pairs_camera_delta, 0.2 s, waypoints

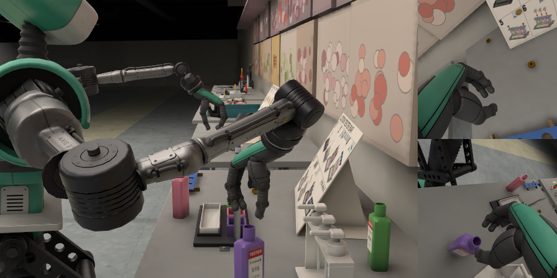R 73 124 844, 1 98 17, -57 -14 81, 41, tips 15 18 124, 24 75 125, 6 75 125, -10 40 66, -22 39 60. L 15 -44 1602, 1 99 17, -99 3 -10, 18, tips 15 -30 124, 24 -63 125, 6 -63 125, -10 -40 66, -22 -39 59. Base. Camera 1297, -1 -98 -17

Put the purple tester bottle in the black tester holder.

R: position x=-1 y=+32 z=+6 rotation rx=-0.3 ry=+0.2 rz=+0.4 grip=+1 thumb thumb_x=+0 thumb_y=-1 thumb_z=+0 index index_x=+0 index_y=+1 index_z=+0 middle middle_x=+0 middle_y=+1 middle_z=+0 ring ring_x=+0 ring_y=+0 ring_z=+0 little little_x=+0 little_y=+0 little_z=+0 | L: grip=-1 thumb thumb_x=+0 thumb_y=+0 thumb_z=+0 index index_x=+0 index_y=+1 index_z=+0 middle middle_x=+0 middle_y=+1 middle_z=+0 ring ring_x=+0 ring_y=+0 ring_z=+0 little little_x=+0 little_y=-1 little_z=+0 | base forward=+1 left=+0 turn_left=+0.0
